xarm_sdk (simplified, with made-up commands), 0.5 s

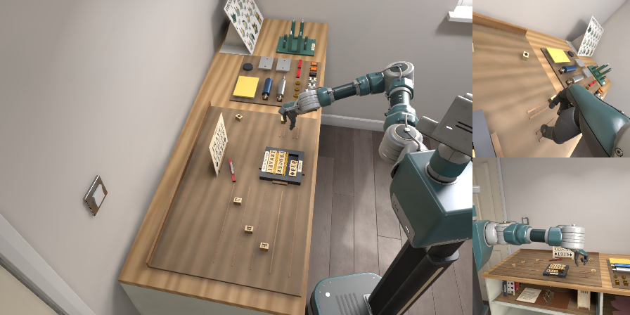R 263 -612 945, 0 1 -100, 24 -97 -1, 23, tips 15 20 124, 16 73 125, 6 44 74, -10 40 66, -21 39 59. Base. Camera 623 488 2030, -8 -65 -75, -99 14 -2
arm.set_servo_cartesian([262.9, -612.5, 945.3, -179.6, -0.1, 13.7])
arm.set_gripper_position(205)
arm.move_thumb(15.3, 20.1, 124.3)
arm.move_index(15.5, 72.9, 125.5)
arm.move_middle(5.8, 43.8, 74.5)
arm.move_ring(-10.1, 40.0, 65.8)
arm.move_little(-21.2, 39.3, 59.2)
base.move(0.0, 0.0, 0.0)

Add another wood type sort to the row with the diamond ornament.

arm.set_servo_cartesian([255.9, -694.4, 924.9, -180.0, 1.0, -11.5])
arm.set_gripper_position(208)
arm.move_thumb(15.5, 20.3, 124.3)
arm.move_index(15.4, 73.0, 125.4)
arm.move_middle(5.7, 43.8, 74.6)
arm.move_ring(-10.1, 39.9, 65.8)
arm.move_little(-20.9, 39.3, 59.2)
base.move(0.0, 0.1, 0.0)
